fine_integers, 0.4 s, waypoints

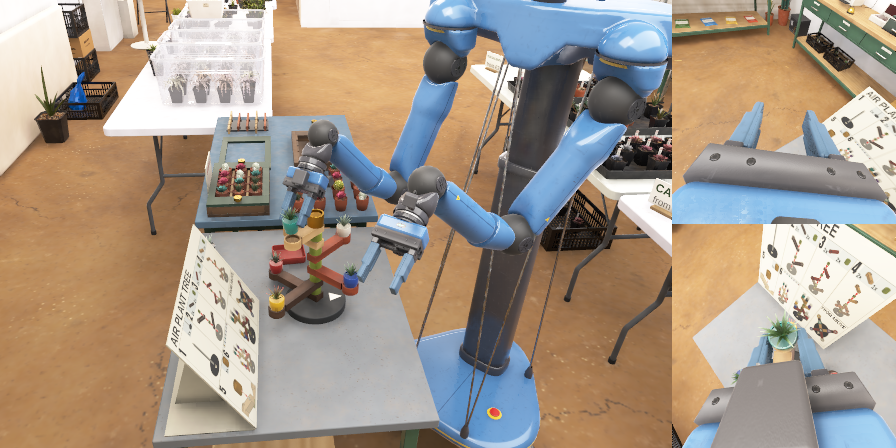R 569 -302 310, 66 16 -73, 24 -97 0, 38. L 696 46 383, 85 15 -50, 17 -99 0, 56. Base. Camera 1343 476 989, -65 -54 -53, -65 76 2
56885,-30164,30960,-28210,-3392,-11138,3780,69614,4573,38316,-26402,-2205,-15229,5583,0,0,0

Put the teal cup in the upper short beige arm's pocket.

56949,-29591,31025,-28105,-3618,-11021,2993,69603,4558,38296,-26403,-2200,-15230,5583,3,0,2
